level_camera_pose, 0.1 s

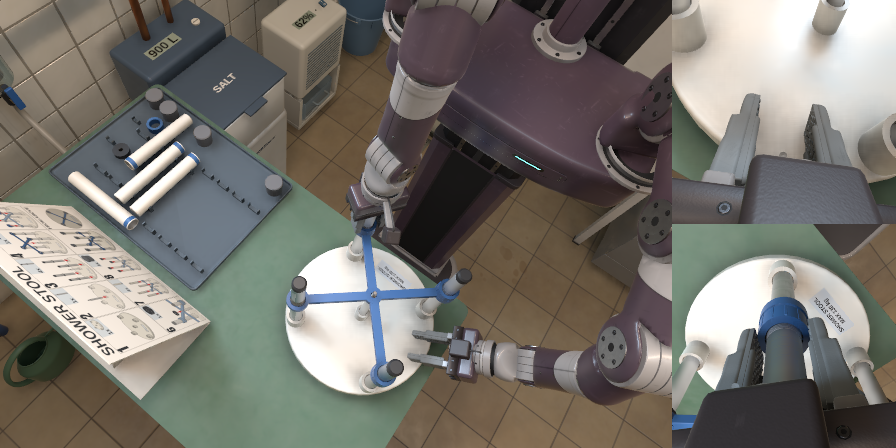R 141 763 362, 0 100 0, 95 0 32, 37. L 265 922 158, -81 53 23, 28 0 96, 36. Base. Camera 968, 9 90 42, 99 -10 0
R535691340500600500595500532037 L566730289419553523528500596036 B500500500

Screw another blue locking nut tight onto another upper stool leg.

R535691340500600499600500502027 L566732290419555523528500596036
